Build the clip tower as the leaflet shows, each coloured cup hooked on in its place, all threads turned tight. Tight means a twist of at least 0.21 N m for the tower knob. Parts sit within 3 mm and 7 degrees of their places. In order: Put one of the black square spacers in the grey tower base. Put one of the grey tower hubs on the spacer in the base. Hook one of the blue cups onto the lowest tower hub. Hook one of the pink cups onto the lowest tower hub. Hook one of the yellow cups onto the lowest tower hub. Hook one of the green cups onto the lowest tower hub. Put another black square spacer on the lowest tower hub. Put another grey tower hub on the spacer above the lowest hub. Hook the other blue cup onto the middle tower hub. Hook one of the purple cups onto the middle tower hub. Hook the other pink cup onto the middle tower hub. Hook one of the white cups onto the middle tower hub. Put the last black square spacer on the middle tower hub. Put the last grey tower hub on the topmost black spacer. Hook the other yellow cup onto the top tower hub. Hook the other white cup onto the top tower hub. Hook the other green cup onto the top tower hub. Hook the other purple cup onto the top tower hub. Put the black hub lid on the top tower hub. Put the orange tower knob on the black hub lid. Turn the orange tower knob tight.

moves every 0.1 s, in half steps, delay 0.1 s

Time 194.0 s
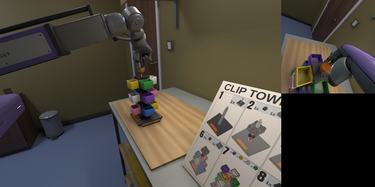C520 R495529416499600501525499597025t515528622i524567623m506567623r492528565l483531557e469484381

hold
R500500500498542498500t501512496i499494498m501496499
R498500500498584498500t501513496i499493498
R498500500498614498500
R500500500498624498500i499494499
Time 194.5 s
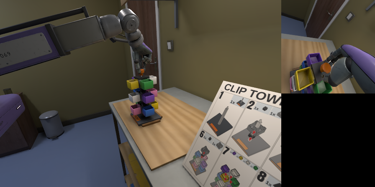C520 R495530416499600501539500592025t515527622i524567623m506566622r492528565l483531557e462485382

R500500500498626498500
R500500498500626498500
R500500498500626498500
R500500498500628500500
R500500498498628500500t503513496
